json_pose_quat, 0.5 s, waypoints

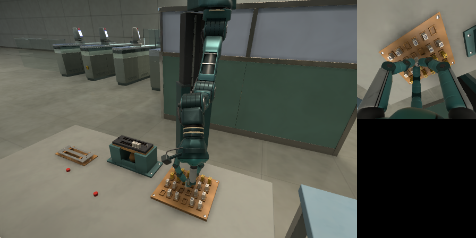R 550 -317 68, -5 -5 -100, -97 24 3, 9, tips 0 -13 152, 12 7 152, -10 6 152. Base. Camera 938 -493 486, -85 30 -43, 33 94 2
{"arm": {"position": [0.550, -0.317, 0.068], "rotation": [0.034, 0.617, -0.787, 0.007], "gripper": 0.009, "thumb": [0.000, -0.013, 0.152], "index": [0.012, 0.007, 0.152], "middle": [-0.010, 0.006, 0.152]}, "base": [0.000, 0.000, 0.000]}

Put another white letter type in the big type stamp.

{"arm": {"position": [0.448, -0.394, 0.148], "rotation": [0.017, 0.617, -0.787, 0.002], "gripper": 0.000, "thumb": [0.000, -0.010, 0.151], "index": [0.008, 0.004, 0.150], "middle": [-0.006, 0.003, 0.150]}}
